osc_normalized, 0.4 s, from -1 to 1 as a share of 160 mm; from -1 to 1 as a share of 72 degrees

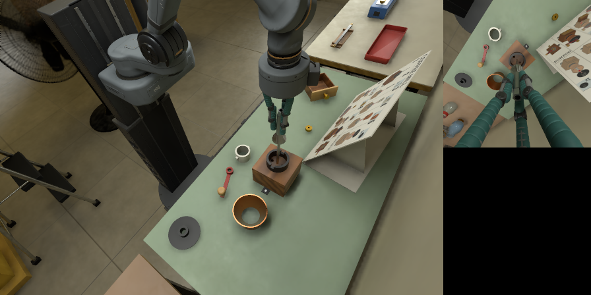R 565 47 272, 1 0 -100, 6 100 0, 16. Base. Camera 754 -335 759, -46 40 -80, 78 61 -15

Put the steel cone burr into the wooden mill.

[0.003, -0.004, -0.058, 0.000, 0.000, 0.000, 1.00, 0.000, 0.000, 0.000]
